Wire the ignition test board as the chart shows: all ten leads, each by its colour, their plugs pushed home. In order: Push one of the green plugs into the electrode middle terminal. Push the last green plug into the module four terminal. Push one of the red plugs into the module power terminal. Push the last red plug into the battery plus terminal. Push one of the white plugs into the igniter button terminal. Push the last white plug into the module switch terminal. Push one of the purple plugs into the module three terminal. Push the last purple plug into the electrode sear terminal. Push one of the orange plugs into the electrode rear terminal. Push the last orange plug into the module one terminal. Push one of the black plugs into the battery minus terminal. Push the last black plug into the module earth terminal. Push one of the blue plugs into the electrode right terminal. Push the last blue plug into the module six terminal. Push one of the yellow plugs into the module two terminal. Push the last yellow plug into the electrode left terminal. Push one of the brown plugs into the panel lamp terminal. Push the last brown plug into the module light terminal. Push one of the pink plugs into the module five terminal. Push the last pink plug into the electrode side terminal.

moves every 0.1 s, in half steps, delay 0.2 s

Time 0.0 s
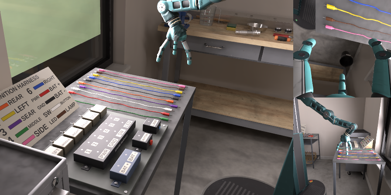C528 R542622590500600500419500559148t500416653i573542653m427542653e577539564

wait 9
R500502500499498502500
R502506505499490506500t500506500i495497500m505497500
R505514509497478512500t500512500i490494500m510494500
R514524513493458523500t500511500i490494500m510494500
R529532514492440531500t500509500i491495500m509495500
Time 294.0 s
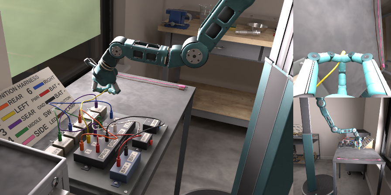C528 R470638525506586551591474532001t500490636i505503637m491505636e547580489

R497460496t500504498i494497496m505497497
R494430484498496499500t500507495i490494492m509495494
R489406468492494498500t500509493i488493489m511493491
R481396447486490498500t500510493i488493489m512493490
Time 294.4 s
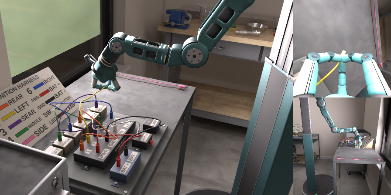C528 R469631524506586550591475533001t500490637i504503637m491505637e547580488

R475400428482488496500t500511492i487492488m513492489
R470410415480486495500t500512491i485492487m515491488
R466416408478486496500t500513490i485491486m516491487
R465422406476484495500
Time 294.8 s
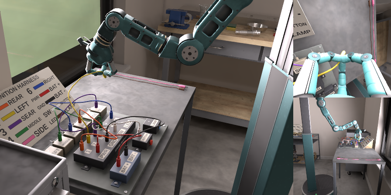C528 R465610510504591541587477543000t500490637i504502636m491505637e540577487

R465426403474484494500m516491486
R465430401474484494500t500512491i486492488m514492488
R464430399473482496500t500511492i487492489m513492489
R463434398473482496500t500510493i488493491m512493491
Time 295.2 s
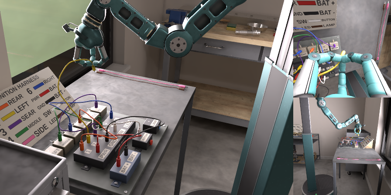C528 R458595489503597525581483556000t500490637i504502636m491505637e528568483

R463434398473482496500i488493490m512493490
R464438396473482496500t500511492i487492489m513492489
R462440395473482496500
R462442395473482496500t500512491i486492488m514492488
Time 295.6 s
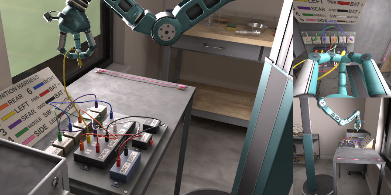C528 R451582467504600507572492569000t500490638i504502637m491505637e517557478

R460442394473482496500t500513490i485491486m515491487
R460446394470482497500m516491486
R463452398472484498500
R467464411477486498500
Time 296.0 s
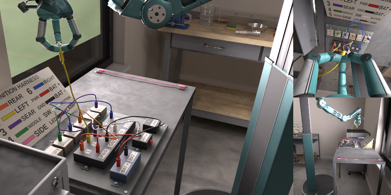C528 R443570444509599489562503578000t500490638i504502637m491505637e508541472

R475476428481488498500
R480490448485490499500
R485502466488494501500
R493512483
